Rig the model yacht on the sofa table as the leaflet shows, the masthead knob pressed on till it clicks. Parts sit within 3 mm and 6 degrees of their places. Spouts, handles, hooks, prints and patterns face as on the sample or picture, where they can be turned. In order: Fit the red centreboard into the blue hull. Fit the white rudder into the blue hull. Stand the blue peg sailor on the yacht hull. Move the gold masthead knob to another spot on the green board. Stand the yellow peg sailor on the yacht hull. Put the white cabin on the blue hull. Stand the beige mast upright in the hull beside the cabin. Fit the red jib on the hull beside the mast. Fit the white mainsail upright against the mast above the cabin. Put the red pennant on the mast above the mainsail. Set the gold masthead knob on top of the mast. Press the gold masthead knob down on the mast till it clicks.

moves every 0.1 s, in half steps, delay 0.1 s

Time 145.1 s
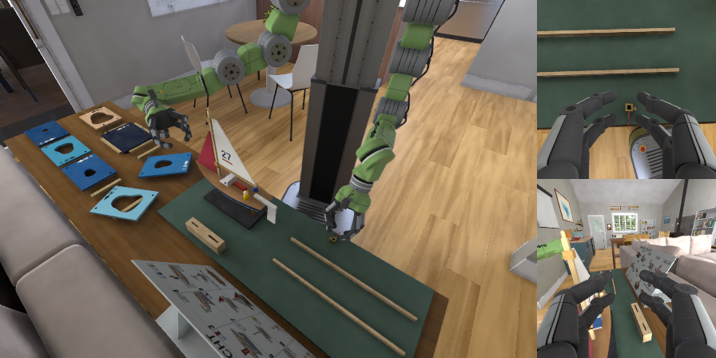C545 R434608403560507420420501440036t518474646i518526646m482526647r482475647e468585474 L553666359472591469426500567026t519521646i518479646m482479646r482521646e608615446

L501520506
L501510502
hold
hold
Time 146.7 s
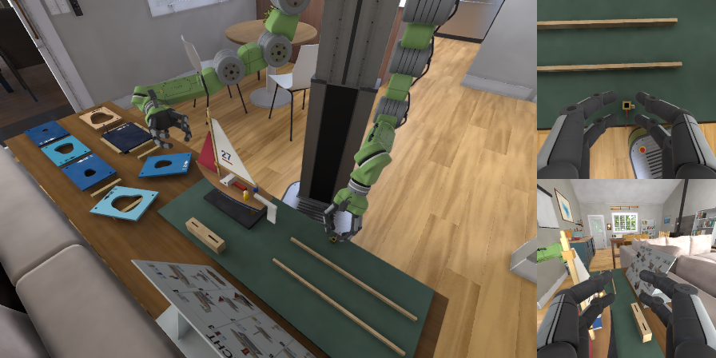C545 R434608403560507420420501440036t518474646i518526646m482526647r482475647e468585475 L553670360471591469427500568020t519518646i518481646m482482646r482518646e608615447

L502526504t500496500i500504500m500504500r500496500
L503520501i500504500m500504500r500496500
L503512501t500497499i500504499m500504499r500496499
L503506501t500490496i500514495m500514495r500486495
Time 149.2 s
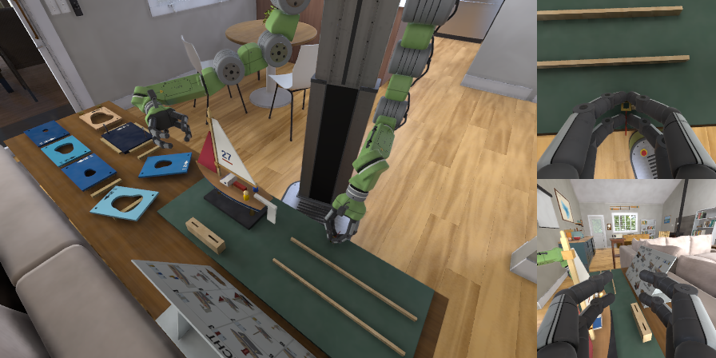C545 R434608403560507420420501440036t518474646i518526646m482526647r482475647e468585474 L553673360471590469428500569000t519507646i518494646m482492645r482508645e609616448

L476446515500512500500t500498499
L461434520500518500500
L447428527501526502500
L439428534501530502500
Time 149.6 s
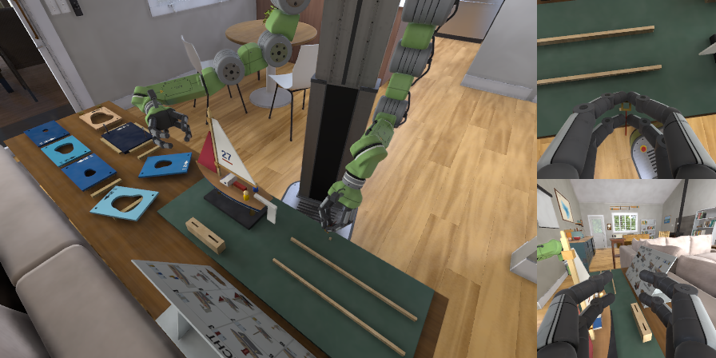C545 R434608403560507420420501440036t518474646i518526646m482526647r482475647e468585474 L545660365467590473437500578000t519507646i518494646m482492645r482508645e607614446

L432428535500534500500
L431428536500534500500t500497499i500504498
L431428536503534501500
L429426537503534501500i500504499
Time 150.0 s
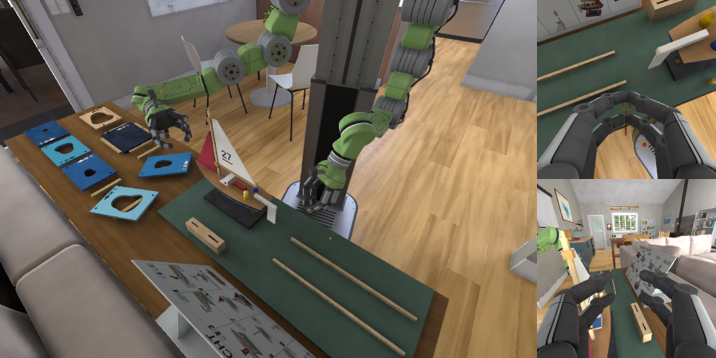C545 R434608403560507420420501440036t518474646i518526646m482526647r482475647e468585474 L530645372461590481458501591000t519507646i518494646m482492645r482508645e602612440

L430426538501534502500e454484463
L431426536501534502500e449480461
L431426536500534500500e444476461
L429426537500534500500t500498499i500503498
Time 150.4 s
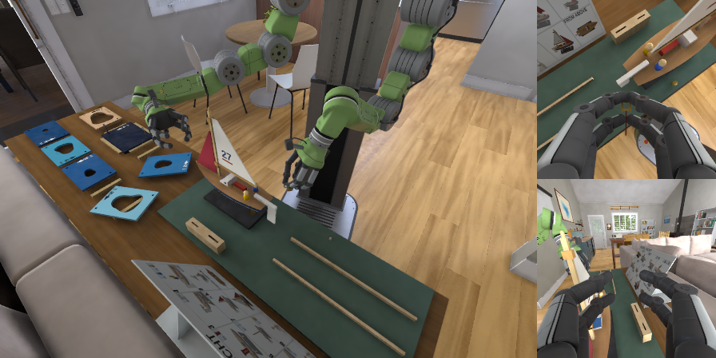C545 R434608403560507420420501440036t518474646i518526646m482526647r482475647e468585475 L514629380458590491482501598000t519507646i518494646m482492645r482508645e592607432

L432428537501534502500
L432426537501534502500
L431426536501534502500i500503499
L431426536500534500500
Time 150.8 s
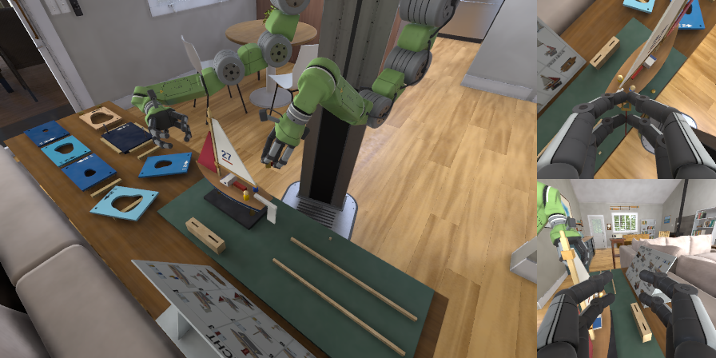C545 R434608403560507420420501440036t518474646i518526646m482526647r482475647e468585475 L498614388457590502507501600000t519507646i518494646m482492645r482508645e578598426

L432426537500534500500
L432426537501534502500t500497499
L432426537501534502500
L433426537501532502500
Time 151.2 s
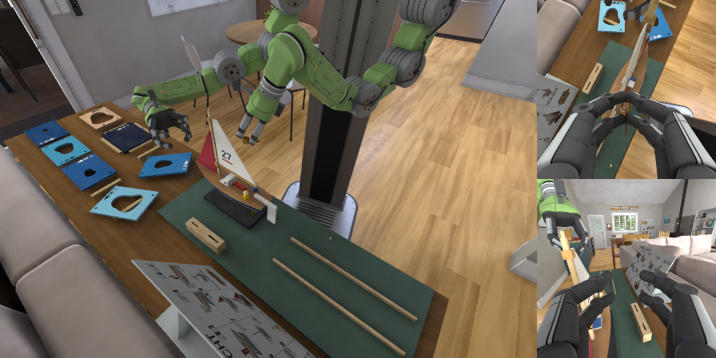C545 R434608403560507420420501440036t518474646i518526646m482526647r482475647e468585475 L483598397459590513532501595000t519506646i518493646m482492645r482508645e564584421

L433426537500532500500e430430486
L432426537498534501500e428426487
L436434533499530503500i500504498e435430491
L446450530501526502500
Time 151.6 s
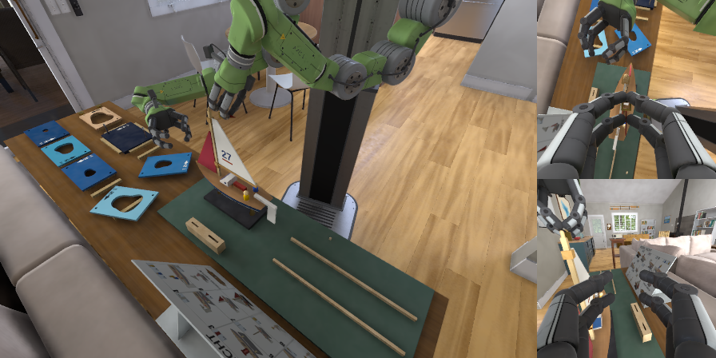C545 R434608403560507420420501440036t518474646i518526646m482526647r482475647e468585475 L468584404463590522554501584000t519506646i518493646m482492645r482508645e549568419

L460470523501520502500
L476486515499514503500t500498499
L491500509i500503499
L500508504
